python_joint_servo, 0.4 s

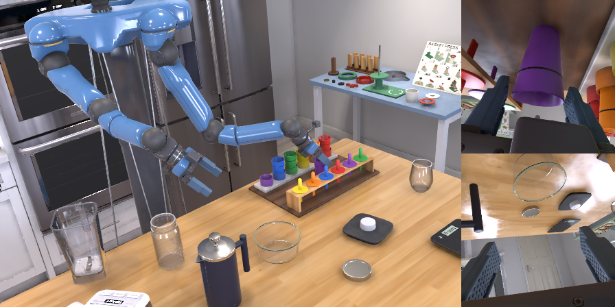R joints -42 65 28 33 -57 -39, 603 390 287, 13 73 -67, -95 27 12, 94. L joints 75 19 81 -23 -70 -141, 149 801 89, -23 57 -79, -92 -38 0, 68. Torso joints 826. Base. Camera 1955 546 1049, -89 -6 -44, -1 99 -11
right.servo_j([-0.729, 1.137, 0.486, 0.584, -0.994, -0.675])
right.gripper.move(0.094)
left.servo_j([1.313, 0.338, 1.411, -0.406, -1.222, -2.456])
left.gripper.move(0.068)
torso.move(0.826)
base.move(0.000, 0.000, 0.000)

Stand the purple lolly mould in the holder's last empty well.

right.servo_j([-0.729, 1.139, 0.482, 0.585, -0.992, -0.676])
left.servo_j([1.313, 0.338, 1.391, -0.409, -1.202, -2.447])
left.gripper.move(0.044)
